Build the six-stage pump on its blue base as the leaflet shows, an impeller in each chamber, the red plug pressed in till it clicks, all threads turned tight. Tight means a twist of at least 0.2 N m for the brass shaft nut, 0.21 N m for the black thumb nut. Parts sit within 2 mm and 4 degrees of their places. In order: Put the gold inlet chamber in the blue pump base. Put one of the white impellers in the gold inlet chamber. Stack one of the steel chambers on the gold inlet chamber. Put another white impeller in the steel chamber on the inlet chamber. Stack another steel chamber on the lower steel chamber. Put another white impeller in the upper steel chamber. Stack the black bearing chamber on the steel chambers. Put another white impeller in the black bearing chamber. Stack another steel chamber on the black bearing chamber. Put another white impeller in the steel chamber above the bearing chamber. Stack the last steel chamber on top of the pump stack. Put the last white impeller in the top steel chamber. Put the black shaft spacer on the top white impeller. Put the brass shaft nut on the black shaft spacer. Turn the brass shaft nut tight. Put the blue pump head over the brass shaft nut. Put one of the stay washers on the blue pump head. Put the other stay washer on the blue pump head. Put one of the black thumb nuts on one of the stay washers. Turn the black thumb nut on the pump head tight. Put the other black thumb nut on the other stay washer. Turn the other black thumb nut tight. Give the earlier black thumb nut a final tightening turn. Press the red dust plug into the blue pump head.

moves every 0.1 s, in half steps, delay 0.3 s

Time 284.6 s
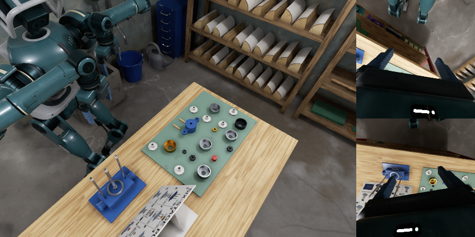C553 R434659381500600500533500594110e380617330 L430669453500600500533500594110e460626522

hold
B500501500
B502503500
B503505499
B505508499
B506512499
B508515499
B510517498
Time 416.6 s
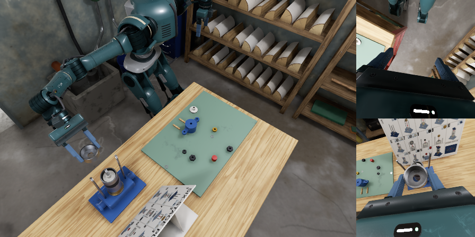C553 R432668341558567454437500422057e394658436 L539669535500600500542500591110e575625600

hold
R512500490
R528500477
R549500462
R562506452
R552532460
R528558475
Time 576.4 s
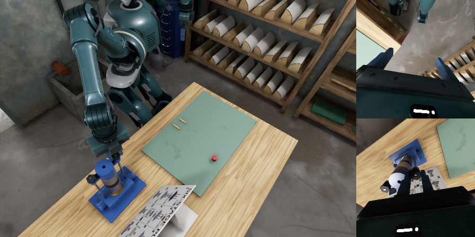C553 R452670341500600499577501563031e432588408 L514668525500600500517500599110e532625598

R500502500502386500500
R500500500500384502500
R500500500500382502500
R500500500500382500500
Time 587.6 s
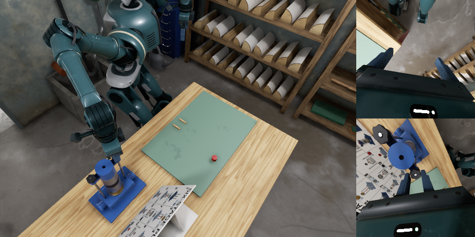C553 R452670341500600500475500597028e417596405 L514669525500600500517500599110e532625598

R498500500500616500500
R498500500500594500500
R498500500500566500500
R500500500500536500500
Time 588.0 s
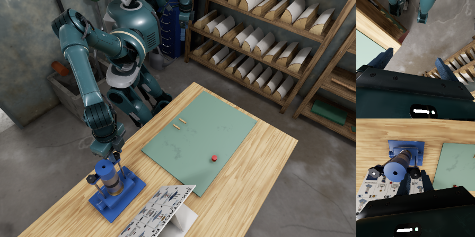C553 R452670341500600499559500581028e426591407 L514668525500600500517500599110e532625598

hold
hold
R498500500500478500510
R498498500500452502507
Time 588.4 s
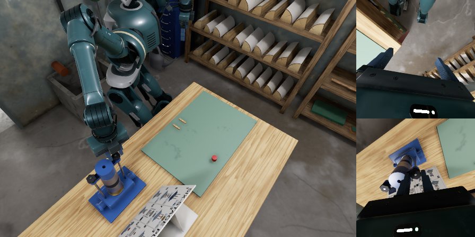C553 R452670341500600499581500559028e431589408 L514669525500600500517500599110e532625598

R500498500500422500500e461518491
R502500500500400500500
R500500500500390500500
R500500500500384502500
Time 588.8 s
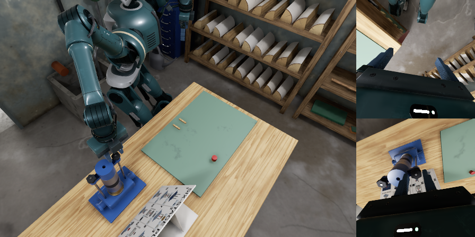C553 R451670341500600499557501582035e426590407 L514668525500600500517500599110e532625598

R500502500500384502500
R500504500500384500500
R500506500500386500500
R500508500500386500500e464540486
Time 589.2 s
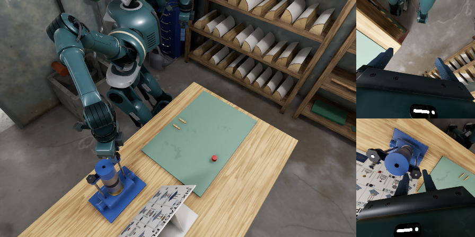C553 R452670341500600499478501597035e417596405 L514669525500600500517500599110e532625598

R500508500500386502500
R500506500500390502500
R500502500500410500500
R500500500500442500483
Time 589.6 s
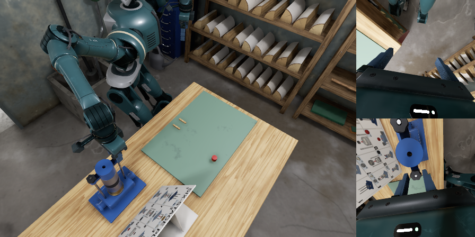C553 R452671341500600500418500558035e412602403 L514669525500600500517500599110e532625598

R500500500500484500500
R502500500500522500500
R500500502500558500500
R500500500500582500500
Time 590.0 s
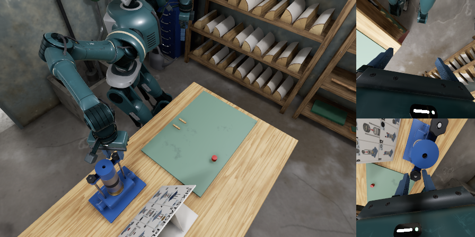C553 R451672341500600499400500505029e408608401 L514668525500600500517500599110e532625598

R500500500500594500500
R502500500500598500500e519476506
R502500500500596500500
R502500500500590498500
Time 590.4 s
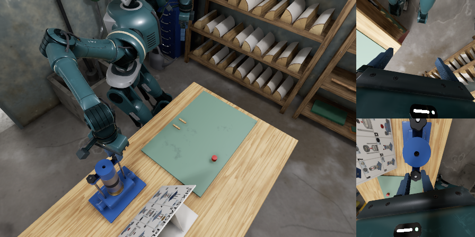C553 R451672341500600499413500549027e410604402 L514669525500600500517500599110e532625598

R502500500500570498500
R502500500500544500510
R502500498500508500507
R502500498500474500500
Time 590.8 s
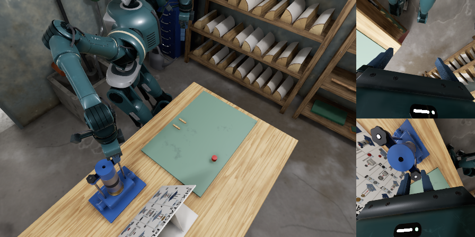C553 R451672341500600499463500593027e414599404 L514669525500600500517500599110e532625598

R500500500500442500500
R500500500500418500500
R500500500500406500500
R500500500500404500500
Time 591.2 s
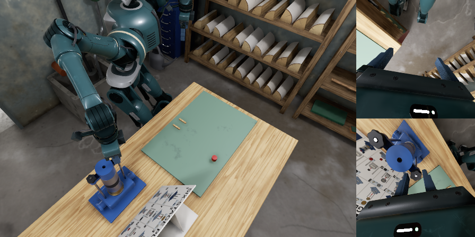C553 R452672341499600499461500592034e416598404 L514669525500600500517500599110e532625598

R500500500500404500500
R500500500500410500500
R500500500500430500500e485524493
R500500500500456502484
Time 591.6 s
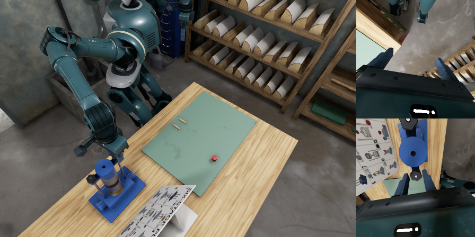C553 R452672341500600500408500538034e410605402 L514668525500600500517500599110e532625598

R500500500500492500500
R500500500500526500500
R500500500500560500500
R500500500500582500500
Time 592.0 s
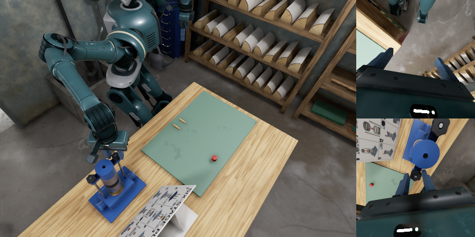C553 R451672341500600500400500506029e408608401 L514668525500600500517500599110e532625598

R500500500500594500500
R500500500500596500500
R502500500500596500500e519476508
R502500500500592500500
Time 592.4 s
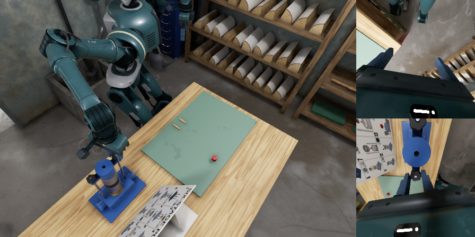C553 R451672341499600500417500556028e411603402 L514668525500600500517500599110e532625598

R502500500500570500500
R502500498500546500510
R502500498500508500506
R500500500500474500500
